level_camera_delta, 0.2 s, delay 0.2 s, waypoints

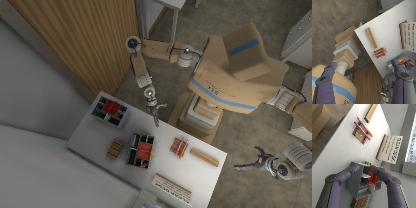R 9 1140 235, 21 72 -67, 3 -69 -73, 22, tips 0 -20 146, 0 19 146. L 445 932 23, -20 96 20, -79 -3 -61, 126, tips 0 75 146, 0 -74 147. Base. Camera 1316, 0 95 30, 100 0 0

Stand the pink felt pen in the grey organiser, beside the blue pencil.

R595553475494462537501t500500500i500500500 L500500500500500499500 B500501500
